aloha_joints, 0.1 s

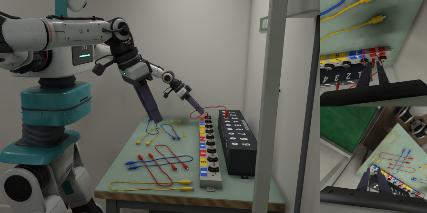R joints 114 71 -104 128 90 -70 29, 438 -236 1031, 37 20 -91, -48 87 0, 26. L joints 61 78 -84 80 83 -22 6, 584 547 861, 71 0 -71, 0 100 0, 22. Torso joints 378. Base. Camera 551 -1053 1251, -12 97 -22, 99 12 1
[1.069, 1.356, -1.473, 1.397, 1.454, -0.385, 0.104, 0.17, 1.998, 1.239, -1.812, 2.239, 1.566, -1.229, 0.514, 0.21, 0.378, 0.000, 0.000, 0.000]

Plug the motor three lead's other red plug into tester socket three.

[1.067, 1.346, -1.473, 1.387, 1.453, -0.383, 0.104, 0.17, 1.997, 1.238, -1.812, 2.238, 1.566, -1.229, 0.514, 0.21, 0.378, 0.000, 0.000, 0.000]
